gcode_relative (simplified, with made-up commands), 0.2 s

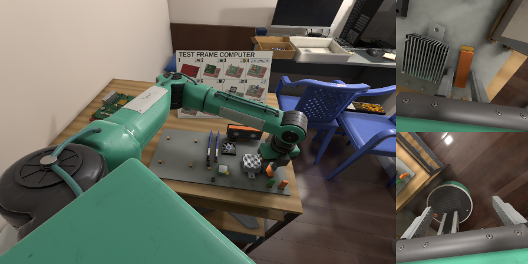R 442 -237 283, 0 0 -100, 0 -100 0, 110. L 533 65 30, 0 0 -100, 72 -69 0, 30. Base. Head 40 47. Camera 116 50 575, 52 44 -73, 64 -77 0

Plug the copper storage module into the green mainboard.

T2 G91 G1 X-0.3 Y-0.3 Z-3.7
